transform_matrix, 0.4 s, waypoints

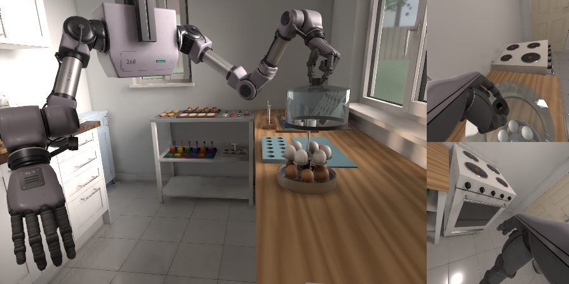R 592 -425 986, 0 0 -100, 100 0 0, 96, tips 15 -12 123, 26 105 124, 5 106 125, -16 106 122, -40 102 103. L 602 351 1226, -4 -27 -96, -100 0 4, 15, tips 13 -26 124, 22 -66 125, 5 -45 63, -12 -43 55, -28 -40 51. Base. Camera 1102 -439 1276, -78 57 -27, 60 80 -4
right matrix: 0.000 1.000 0.000 0.592 1.000 0.000 0.001 -0.425 0.001 0.000 -1.000 0.986; gripper: 0.096; thumb: 0.015 -0.012 0.123; index: 0.026 0.105 0.124; middle: 0.005 0.106 0.125; ring: -0.016 0.106 0.122; little: -0.040 0.102 0.103
left matrix: 0.011 -0.999 -0.037 0.602 -0.964 -0.001 -0.266 0.351 0.265 0.039 -0.963 1.226; gripper: 0.015; thumb: 0.013 -0.026 0.124; index: 0.022 -0.066 0.125; middle: 0.005 -0.045 0.063; ring: -0.012 -0.043 0.055; little: -0.028 -0.040 0.051
base: 0.000 0.000 0.000

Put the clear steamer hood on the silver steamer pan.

right matrix: 0.000 1.000 0.000 0.592 1.000 0.000 -0.001 -0.424 -0.001 0.000 -1.000 0.986
left matrix: -0.018 -0.998 -0.054 0.570 -0.967 0.031 -0.252 0.374 0.253 0.048 -0.966 1.191; gripper: 0.001; thumb: 0.021 -0.056 0.113; index: 0.019 -0.037 0.112; ring: -0.012 -0.043 0.056
